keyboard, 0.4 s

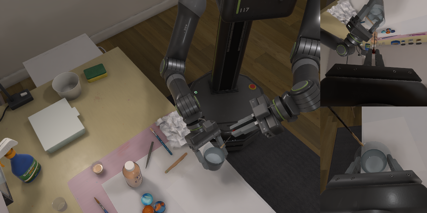R 136 890 408, 43 68 -59, -81 0 -59, 76. L 181 720 418, -79 60 -11, 13 -1 -99, 9. Camera 1709, -5 81 58, 100 6 0

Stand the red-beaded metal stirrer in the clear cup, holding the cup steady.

R> d1 f19 s1 x4 L> x3
